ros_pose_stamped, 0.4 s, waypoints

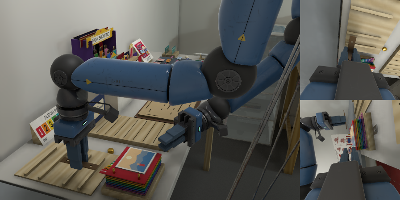R 297 164 83, 24 96 -13, 5 -15 -99, 13. L 426 345 81, 1 0 -100, 26 -96 0, 17. Base. Camera -43 731 509, 51 -75 -42, -82 -57 0
right_pose: {position: {x: 0.2974, y: 0.1639, z: 0.0828}, orientation: {x: -0.750, y: 0.059, z: -0.109, w: 0.650}}
right_gripper: {position: 0.0127}
left_pose: {position: {x: 0.4264, y: 0.3447, z: 0.0814}, orientation: {x: 0.991, y: 0.133, z: 0.003, w: 0.001}}
left_gripper: {position: 0.0168}
base: {forward: 0.0000, left: 0.0000, turn_left: 0.000}

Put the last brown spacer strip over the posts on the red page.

right_pose: {position: {x: 0.2964, y: 0.1584, z: 0.0848}, orientation: {x: -0.749, y: 0.058, z: -0.111, w: 0.651}}
left_pose: {position: {x: 0.3561, y: 0.3145, z: 0.0914}, orientation: {x: 0.991, y: 0.133, z: 0.001, w: 0.001}}
left_gripper: {position: 0.0000}
base: {forward: -0.0001, left: -0.0001, turn_left: 0.000}
